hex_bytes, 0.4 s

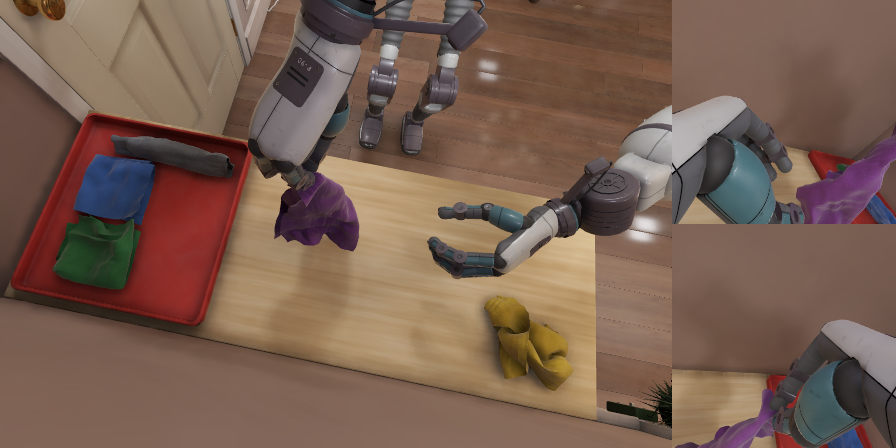R -24 413 196, 1 100 1, -68 1 -73, 0, tips 20 50 153, 30 64 154, 4 57 153. L 203 598 173, -88 34 34, 35 -1 94, 38, tips 22 -29 154, 30 -87 155, 5 -88 155. Base. Camera 765, 3 96 29, 100 -3 0

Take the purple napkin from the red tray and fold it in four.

800800800800800800FFF800800800800800800800800800800800800800800800AE5800800800800800800800800800800800800
